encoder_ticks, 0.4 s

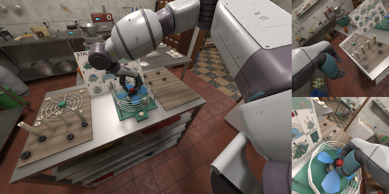R joints 146 36 -122 110 -86 104 -15, 664 -221 112, -1 1 -100, -15 -99 0, 35, tips 21 31 153, 30 86 154, 5 85 154. L joints 89 85 -35 116 93 -74 9, 620 439 283, 1 -1 -100, -93 38 -1, 18, tips 21 -31 153, 23 -84 155, 9 -54 93. Torso joints 364. Base. Head -33 45. Camera 226 -44 496, 60 -39 -70, -54 -84 0
3710,2458,663,3302,1071,3228,1879,35,21,31,153,30,86,154,5,85,154,3063,3019,1654,3372,3102,1205,2150,18,21,-31,153,23,-84,155,9,-54,93,364,0,0,2048,1673,2557

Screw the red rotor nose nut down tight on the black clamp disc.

3742,2544,648,3451,808,3105,1513,34,21,30,153,30,86,154,5,86,154,3064,3019,1654,3373,3101,1204,2150,18,22,-31,153,23,-85,155,9,-54,93,364,0,0,2048,1673,2557
